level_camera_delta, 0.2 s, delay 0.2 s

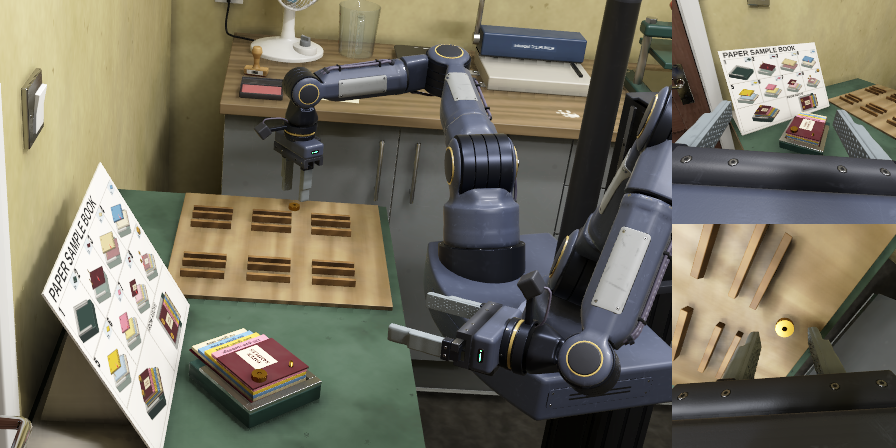R -5 912 1981, 0 100 0, -60 0 80, 50. L 165 695 1150, -88 7 47, 47 10 88, 110. Base. Camera 966, 4 44 89, 100 -9 0

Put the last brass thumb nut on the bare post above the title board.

R499515501500500500486 L500500500500500500500 B500500500
